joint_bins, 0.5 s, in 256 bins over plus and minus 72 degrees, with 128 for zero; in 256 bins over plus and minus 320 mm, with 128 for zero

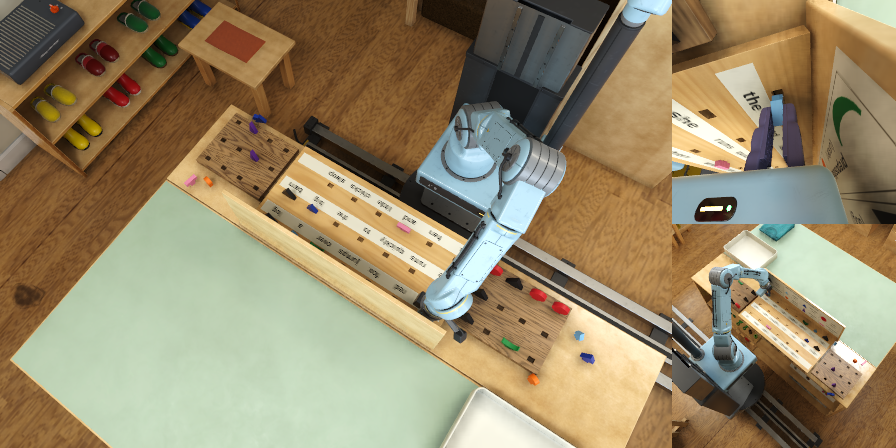R joints -41 40 -32 104 2 43 85, 560 132 35, 12 -18 -98, 99 1 12, 11. Torso joints 390. Base. Camera 863 173 1342, -27 -26 -93, -57 82 -6

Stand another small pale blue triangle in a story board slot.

129 130 129 129 130 125 128 0 128 128 128 128
